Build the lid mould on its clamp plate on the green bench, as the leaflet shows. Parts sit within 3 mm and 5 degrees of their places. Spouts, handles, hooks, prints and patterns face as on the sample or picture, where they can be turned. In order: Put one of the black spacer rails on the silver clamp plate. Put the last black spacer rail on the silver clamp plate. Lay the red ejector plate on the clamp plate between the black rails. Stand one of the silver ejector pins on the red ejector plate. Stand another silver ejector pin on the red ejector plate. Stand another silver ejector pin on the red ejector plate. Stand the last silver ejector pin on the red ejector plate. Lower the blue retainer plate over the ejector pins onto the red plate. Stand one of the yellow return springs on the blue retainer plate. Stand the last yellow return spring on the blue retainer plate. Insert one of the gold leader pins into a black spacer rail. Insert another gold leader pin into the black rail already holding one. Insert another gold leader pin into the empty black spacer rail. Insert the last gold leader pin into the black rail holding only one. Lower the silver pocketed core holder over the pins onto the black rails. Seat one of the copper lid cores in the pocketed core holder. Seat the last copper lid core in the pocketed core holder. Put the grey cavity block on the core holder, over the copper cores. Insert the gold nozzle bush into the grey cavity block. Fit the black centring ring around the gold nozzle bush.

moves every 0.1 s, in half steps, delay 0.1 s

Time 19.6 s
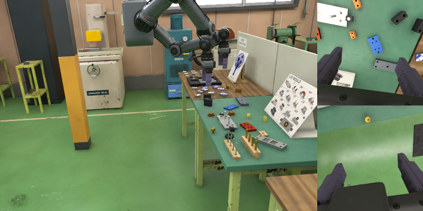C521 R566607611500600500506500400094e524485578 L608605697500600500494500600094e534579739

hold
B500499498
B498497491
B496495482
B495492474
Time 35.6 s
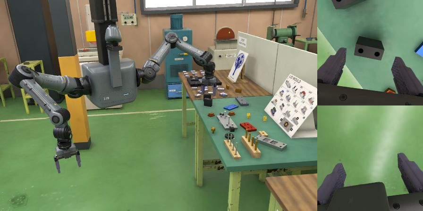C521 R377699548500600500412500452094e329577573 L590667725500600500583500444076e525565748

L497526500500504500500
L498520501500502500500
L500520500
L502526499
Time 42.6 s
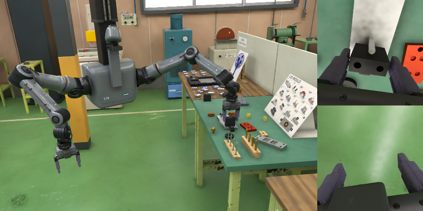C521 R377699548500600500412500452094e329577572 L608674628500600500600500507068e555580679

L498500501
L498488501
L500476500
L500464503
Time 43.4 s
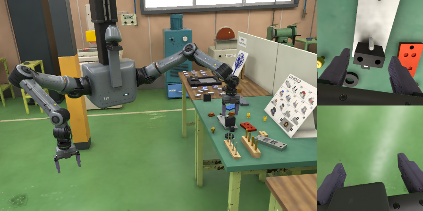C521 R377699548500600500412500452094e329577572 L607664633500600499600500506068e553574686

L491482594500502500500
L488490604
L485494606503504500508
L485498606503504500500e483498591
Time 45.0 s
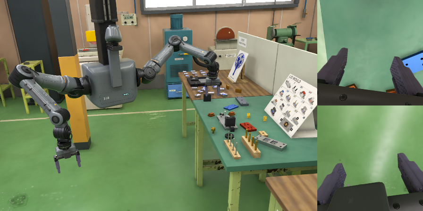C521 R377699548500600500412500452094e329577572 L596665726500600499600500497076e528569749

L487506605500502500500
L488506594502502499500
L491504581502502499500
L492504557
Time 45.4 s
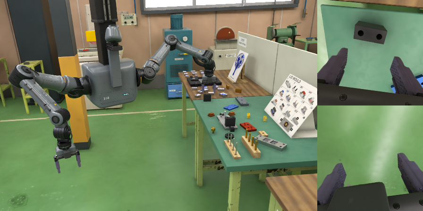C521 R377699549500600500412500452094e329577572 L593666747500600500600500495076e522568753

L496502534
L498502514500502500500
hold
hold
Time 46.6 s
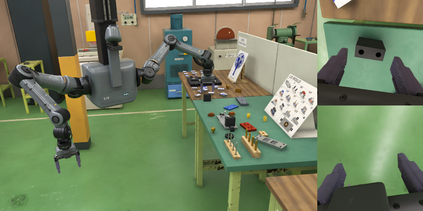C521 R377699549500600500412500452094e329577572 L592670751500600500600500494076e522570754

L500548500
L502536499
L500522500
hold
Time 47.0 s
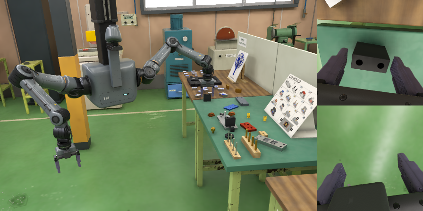C521 R377699548500600500412500452094e329577572 L592678751500600499600500494076e524573755

L500502500
L500500500500498500460
L500500500500498500460
L500500500500500500460
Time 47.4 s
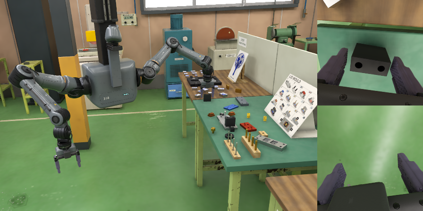C521 R377699548500600500412500452094e329577572 L592678752500600500600500495076e524574756

hold
hold
L500500500500500500460
L500500500500500500460
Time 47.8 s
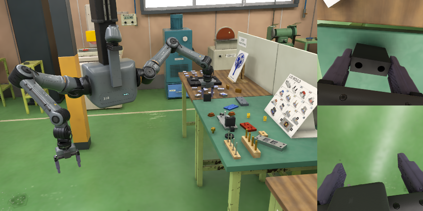C521 R377699548500600500412500452094e329577572 L592678751500600500600500495058e524574756

L500500500500500500490
L500498500500500500490
L500490497500500500490
L502478493
L505470483
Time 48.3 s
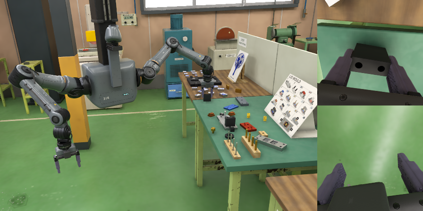C521 R377699548500600500412500452094e329577572 L592676750500600500600500495058e524573755

L506466469
L509468450500498500500
L512472432500496500500
L514478412500496500500
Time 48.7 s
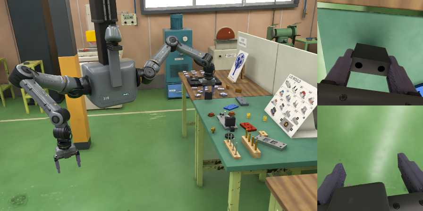C521 R377699548500600500412500452094e329577572 L594670738500600500600500497058e525571753

L516482401500496500500
L518486394500496500500
L517488392500496500500
L517490392500496500500
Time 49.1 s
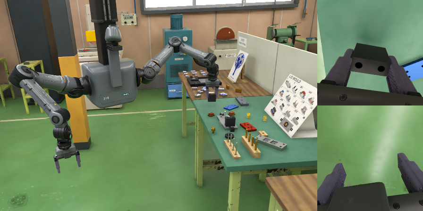C521 R377699548500600500412500452094e329577572 L597668717500600500600500499058e533573747

L517492389500496500500
L517492389498496501500e547516450
L518494391497496500500e544506440
L518496391499496498500e544510437
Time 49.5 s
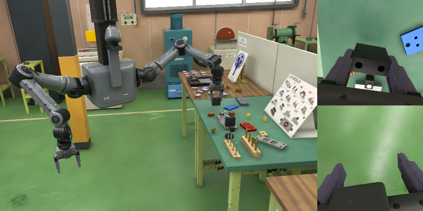C521 R377699548500600500412500452094e329577573 L601667690500600500600500503058e544576736

L518496391e543512432
L516496398500496500500e533494423
L515496406e523484420
L512498422499498498500e516490434
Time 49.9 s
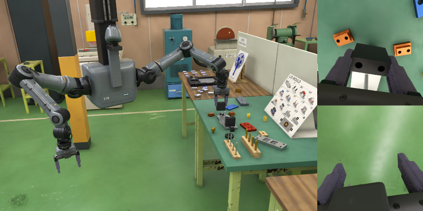C521 R377699548500600500412500452094e329577572 L604668671500600501600500506058e552576719

L510502438e511496450
L506502459
L504500476
L504498489498498501500
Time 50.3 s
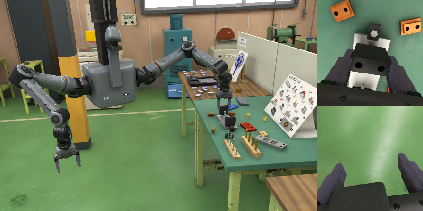C521 R377699548500600500412500452094e329577573 L605669661500600500600500506058e554576711

hold
L502496499500500500500
hold
hold
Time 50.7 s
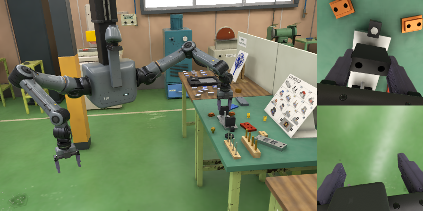C521 R377699548500600500412500452094e329577573 L605669661500600500600500507058e554576710

L501500502
L501506502
L501508502
L502508499
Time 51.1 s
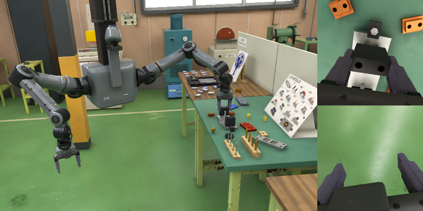C521 R377699549500600500412500452094e329577573 L605671661500600500600500507058e554577711

L502510499
L500512500
L501508502
L500506500
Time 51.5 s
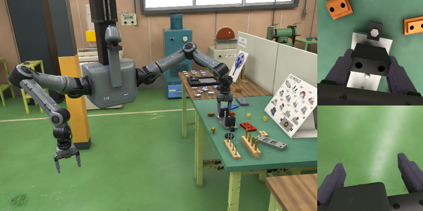C521 R377699548500600500412500452094e329577573 L605674661500600500600500507058e555578711

hold
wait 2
L500502500500500500510
hold
hold
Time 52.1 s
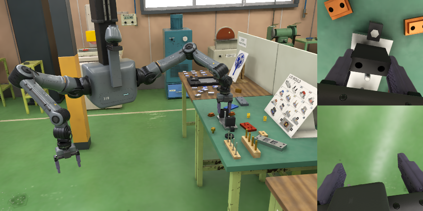C521 R377699549500600500412500452094e329577573 L605674661500600500600500507061e555579711

hold
L501500502
hold
L500492500
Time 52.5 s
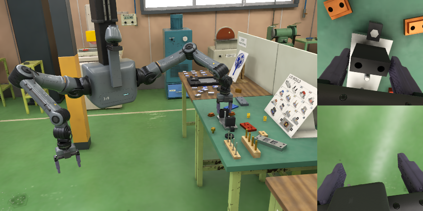C521 R377699548500600500412500452094e329577573 L605675661500600500600500507068e555579711

L500478500
L500466503
L498460507500496500500
L494462518500488500500
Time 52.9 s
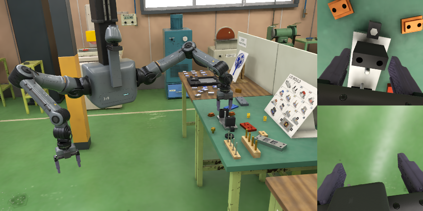C521 R377699548500600500412500452094e329577573 L605668662500600500600500508068e553576712

L491470530500480500500
L488482543500474500506e485496542
L484490551500470500500e482492545
L484496554500468500500e478488543
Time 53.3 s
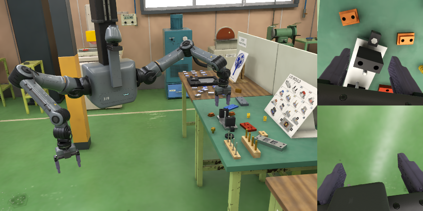C521 R377699549500600500412500452094e329577573 L602663672500600500596500530068e550574721

L484502554500466500500e477486539
L484506551501468502500e479490535
L485508545501472502500e483498534
L489508534500478500500
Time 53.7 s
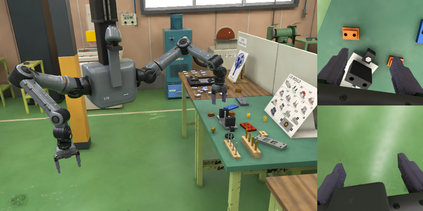C521 R377699548500600500412500452094e329577573 L599664682500600500586500551074e546573729

L493506523500486500500
L497504512500492500500
hold
hold
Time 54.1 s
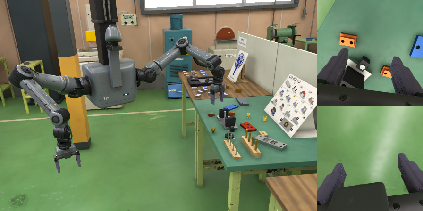C521 R377699548500600500412500452094e329577573 L598665685500600500583500555074e544573732

B500501499
B502508491
B506520477
B511534461
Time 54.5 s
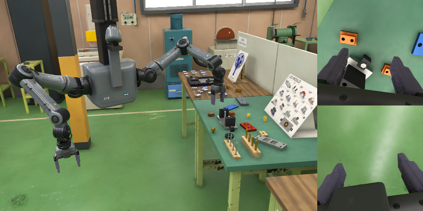C521 R376699551499600500411500455094e330577576 L601666680500600500585500552074e550573729

B515545449
B518552440
B519555437
L499500498 B518553439
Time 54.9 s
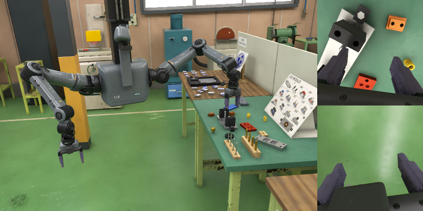C521 R380699565500600500404500473094e337577597 L626665647500600500594500535074e580573709

B515546446
B512537457
B508524472
B503510488
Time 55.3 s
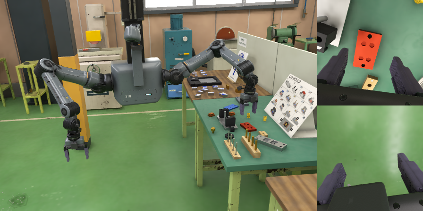C521 R383699573500600500401500484094e345577611 L637665627500600500597500524074e601573690

hold
hold
hold
hold
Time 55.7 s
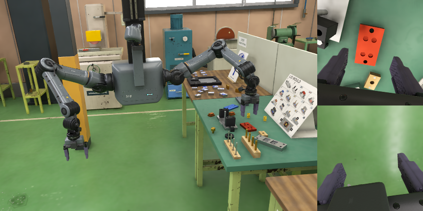C521 R381699573500600500401500484094e345577612 L635665627500600500597500524074e601573689

hold
hold
hold
L499508498
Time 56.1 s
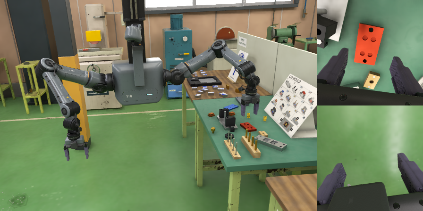C521 R381699573500600500401500484094e345577612 L636665627500600500597500524074e601573689

L500520497
L499536496
L496546495
L496552495500502500500
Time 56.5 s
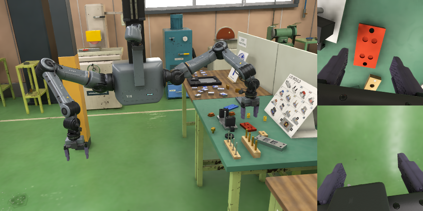C521 R382699573500600500401500484094e345577612 L635672626500600500597500524074e603577688

L498550494
L499540496
L500526497
L499524498
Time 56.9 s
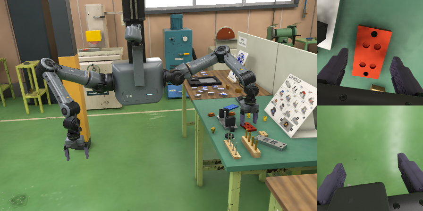C521 R382699573500600500401500484094e345577612 L635681625500600500597500523074e606582687

L500524500
L500522500
L500516500
L500508500
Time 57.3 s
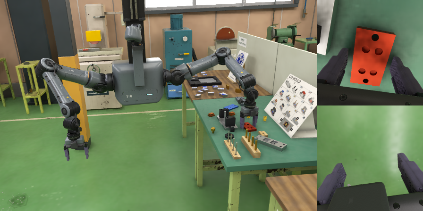C521 R382699573500600500401500484094e345577612 L635686625500600500597500523074e607585686

hold
hold
L500500500500500500460
L500500500500500500460
L500500500500500500460
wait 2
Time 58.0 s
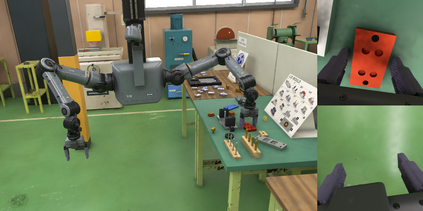C521 R382699573500600500401500484094e345577612 L635686625500600500597500523066e607585686

L500500500500500500460
L500500500500500500460
L500500500500500500490
L500490500500500500490
L500476500500500500490
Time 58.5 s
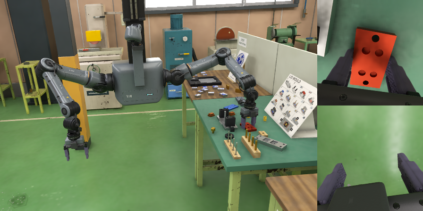C521 R382699573500600500401500484094e345577612 L635686625500600500597500523056e607585687

L500456500
L498440501
L489434506500502500500
L475434517500504500500e473452524
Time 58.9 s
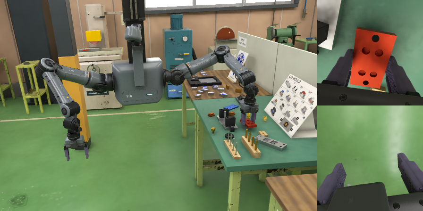C521 R382699573500600500401500484094e345577612 L634674625500600500598500522056e604578689

L457442529500508500500
L441454542501510502500
L432470549501512502500
L427486550500512500500
